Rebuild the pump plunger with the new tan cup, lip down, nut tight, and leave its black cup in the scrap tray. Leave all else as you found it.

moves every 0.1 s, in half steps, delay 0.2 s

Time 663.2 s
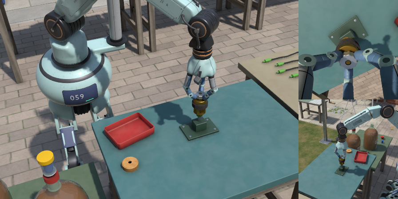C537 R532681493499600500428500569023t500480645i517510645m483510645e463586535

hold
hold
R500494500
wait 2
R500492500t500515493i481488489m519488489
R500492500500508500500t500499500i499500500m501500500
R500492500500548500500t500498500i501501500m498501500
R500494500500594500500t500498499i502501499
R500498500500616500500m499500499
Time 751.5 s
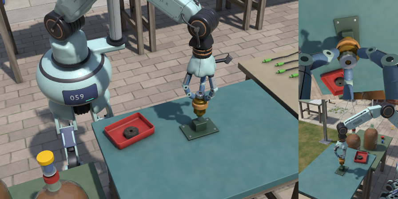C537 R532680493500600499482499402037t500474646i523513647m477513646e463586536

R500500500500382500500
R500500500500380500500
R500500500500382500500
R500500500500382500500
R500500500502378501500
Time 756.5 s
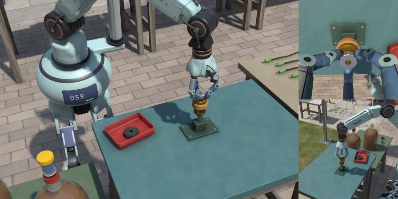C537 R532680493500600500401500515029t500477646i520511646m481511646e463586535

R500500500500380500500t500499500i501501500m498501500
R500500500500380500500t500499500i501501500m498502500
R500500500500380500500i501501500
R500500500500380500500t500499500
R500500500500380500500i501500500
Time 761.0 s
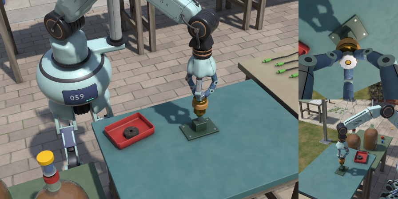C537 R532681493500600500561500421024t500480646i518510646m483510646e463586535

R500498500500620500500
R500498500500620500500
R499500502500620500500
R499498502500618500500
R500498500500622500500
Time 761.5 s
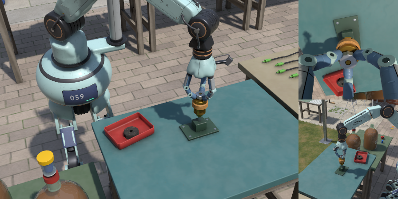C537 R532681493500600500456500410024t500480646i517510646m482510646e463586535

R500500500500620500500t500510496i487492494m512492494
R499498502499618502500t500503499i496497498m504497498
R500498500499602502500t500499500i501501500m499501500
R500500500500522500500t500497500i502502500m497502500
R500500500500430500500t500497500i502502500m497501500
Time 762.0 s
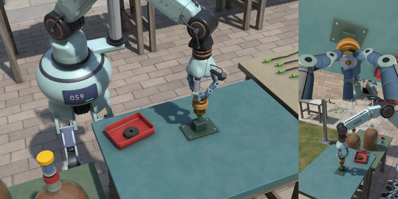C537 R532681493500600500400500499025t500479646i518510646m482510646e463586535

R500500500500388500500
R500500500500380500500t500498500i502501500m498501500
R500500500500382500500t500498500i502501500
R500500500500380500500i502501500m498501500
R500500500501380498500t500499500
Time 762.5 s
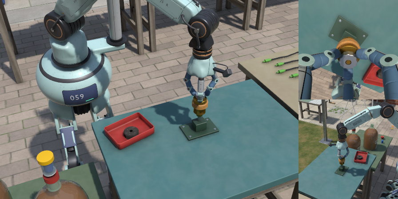C537 R532681493500600500412500453033t500475646i521512646m479512646e463586535

R500500500501380498500t500499500
R500500500500382500500
R500500500500382500500
R500500500500380500500
R500500500500382500500
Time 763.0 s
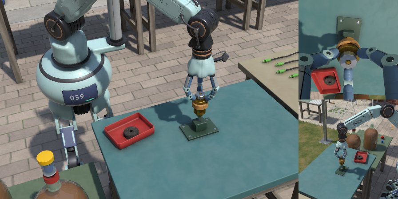C537 R532681493500600500503500400037t500473646i523513646m477513646e463586535

R500500500500382500500
R500500500500380500500
R500500500500382500500
R500500500500380500500m500500501
R500500500500382500500
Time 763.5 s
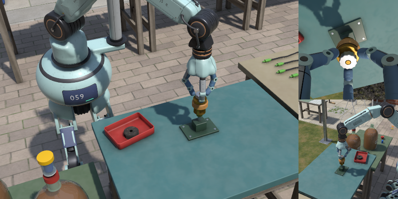C537 R532681493500600500591500459037t500473646i523513646m477513646e463586535

R500500500500380500500
R500500500500380500500
R500500500500380500500
R500500500500380500500
R500500500500380500500t500504500i496498500m505497499
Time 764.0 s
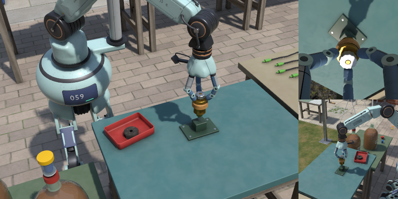C537 R532681493500600500577500563037t500473646i523513646m477513647e463586535

R500500500500380500500
R500500500500382500500t500504500i496498500m505497500
R500500500500378500500t500504500i496498500m503498500
R500500500500388500500t500502500i497498499m503499499
R500500500501430498500t500507497i491494495m510495495
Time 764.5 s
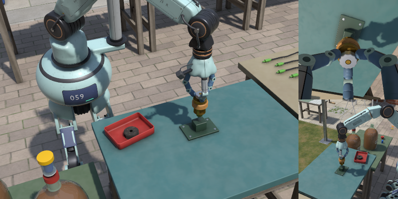C537 R532681493500600500478500597030t500477646i520512646m481511646e463586535

Rt500512494i484490491m517491491
R500500500500496500500t500514493i483489490m518491490
Rt500513494
R500498500500508500500t500515493i480487488m521489488
R500498500500548500500t500524486i470481477m531483477
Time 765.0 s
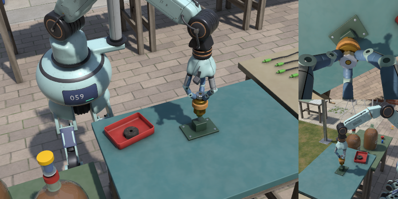C537 R532681493500600500430500572025t500480646i517511646m482509646e463586535

R500498500500590500500t500527483i467480473m534481473
R500498500500610500500i466481473
R498498499500614500500m532480474
R498498499499612502500
R499498502499614502500t500526484i465481473
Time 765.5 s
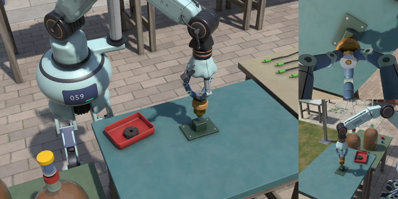C537 R532681493500600500479500598023t500480645i518509645m484510645e463586535

R499498502500614500500
R499498502500614500500
R499498502500614500500
R499498502500614500500
R499498502500616500500
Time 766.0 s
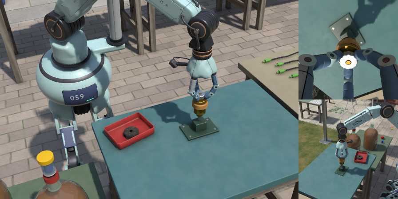C537 R532681493500600500574500567023t500480645i517510645m484510645e463586535

R499498502499614502500
R499498502500614500500
R499498502500610500500
R499498502500594500500
R501498503500572500500
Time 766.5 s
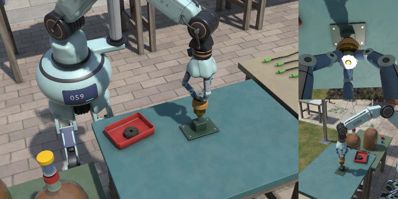C537 R532681493500600500595500468023t500480645i517510645m484510645e463586535

R501498503500562500500
R502498501500560500500
R502498501500560500500
R501498503500560500500
R502498501500560500500
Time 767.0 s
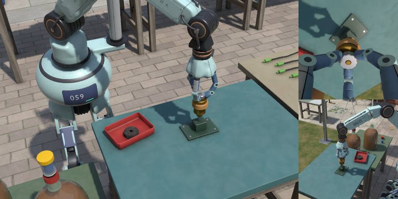C537 R532681493500600500550500414023t500480645i517510645m484510645e463586535

R502498501500560500500
R502498501500560500500i465482473m532479474
R502498501500560500500
R502498501501560498500
R500498500501562498500
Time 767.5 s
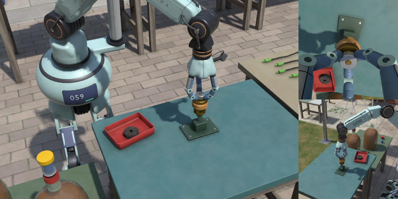C537 R532681493500600500497500400023t500480645i517510645m483510645e464586535

R500498500500562500500
R502498501500560500500
R502498501500560500500
R500498500500562500500
R502498501500562500500
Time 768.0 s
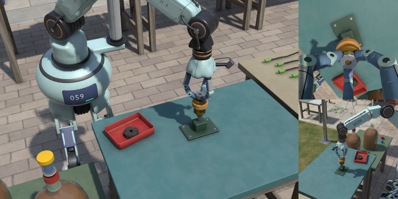C537 R532681493500600500444500417023t500480645i517510645m483510645e463586535

R502498501500558500500
R500498500500544500500i463485473m530477474
R501498498500528500500
R501498498500522500500i462488473m528474474
R500500500500492500500
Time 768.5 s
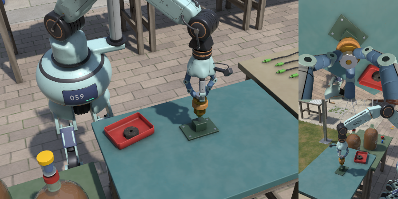C537 R532681493500600500410500456023t500481645i519507645m486513645e463586535

hold
Ri461488473m528473474
hold
hold
R500500500500496500500t500515493i477491488m518486488
R500498500500490500500t500501499i497499499m502498499
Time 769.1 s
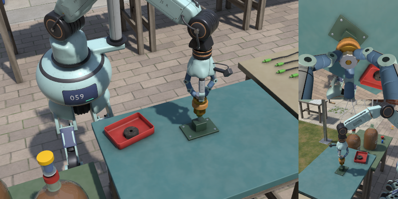C537 R532681493500600500410500456023t500481645i518508645m485512645e463586535

R500498500500490500500t500498500i501501500m499501500
R500496500500492500500t500497500i503502500m497502500
R500486500t500492500i507505500m491504500
R497472501500498500500t500497501i502502500m496501500
R494456504t500487501i510507500m488505500
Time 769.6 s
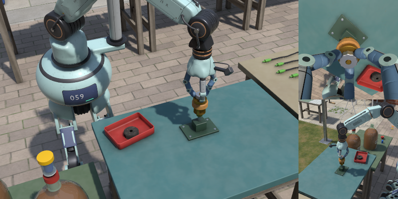C537 R532681493500600500414500450029t500478645i521510646m482513646e463586535

R486442510t500485501i513509501m486507501
R468436522t500487501m487506501
R449432534t500493500i507505500
R434438543
R428446548
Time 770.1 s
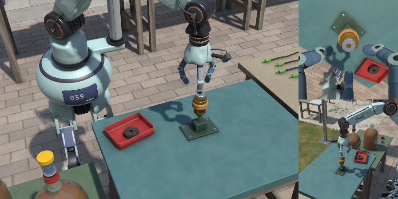C537 R528668495500600500414500449063t500460646i534519647m466520647e458580539

R432458545
R440468539
R457478529
R474486518
R486494510502500501500
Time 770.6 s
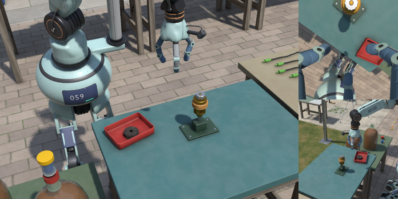C537 R511655507500600499414500449070t500457646i537521646m463521647e440565549

hold
hold
hold
hold
hold
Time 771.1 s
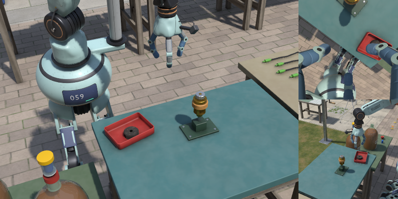C537 R507653510500600500414500449070t500457646i537521646m463522647e436563551

hold
hold
hold
hold
hold
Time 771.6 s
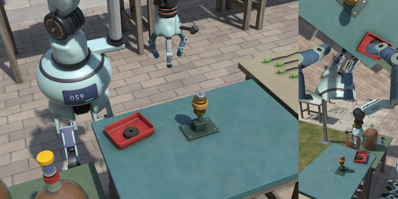C537 R507653510500600500414500449070t500457646i537521646m463522647e436563551

hold
hold
hold
hold
hold
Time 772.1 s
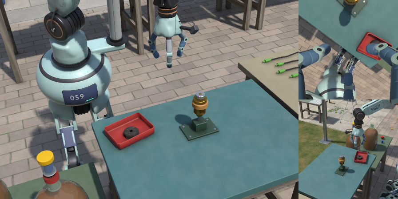C537 R507653510500600500414500449070t500457646i537521646m463522647e436563551

done
